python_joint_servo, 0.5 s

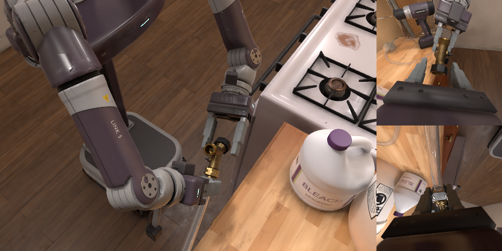R joints 21 55 -2 79 -130 -60 21, 585 -234 127, 24 62 -75, -90 -15 -41, 37. L joints -18 33 54 52 -74 -51 -155, 563 -147 144, 32 -89 -34, -93 -23 -28, 59. Torso joints 782. Camera 725 -487 777, -33 45 -83, 80 60 0
right.servo_j([0.370, 0.969, -0.034, 1.373, -2.264, -1.046, 0.361])
right.gripper.move(0.037)
left.servo_j([-0.310, 0.572, 0.946, 0.906, -1.295, -0.889, -2.712])
left.gripper.move(0.059)
torso.move(0.782)

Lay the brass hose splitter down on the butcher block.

right.servo_j([0.370, 0.969, -0.034, 1.372, -2.265, -1.048, 0.363])
right.gripper.move(0.000)
left.servo_j([-0.310, 0.573, 0.946, 0.905, -1.295, -0.890, -2.711])
left.gripper.move(0.027)
